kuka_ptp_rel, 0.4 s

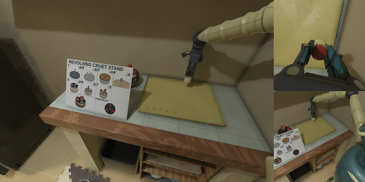R joints 135 35 17 80 -42 -63 -49, 838 -473 140, 0 0 -100, 85 -53 0, 42. Torso joints 596. Base. Camera 135 -12 595, 76 -10 -64, -12 -99 0

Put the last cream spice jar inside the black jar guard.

PTP_REL {A1 0.86, A2 -4.83, A3 3.89, A4 3.28, A5 0.33, A6 -0.10, A7 3.50}
GRIP(31.8)
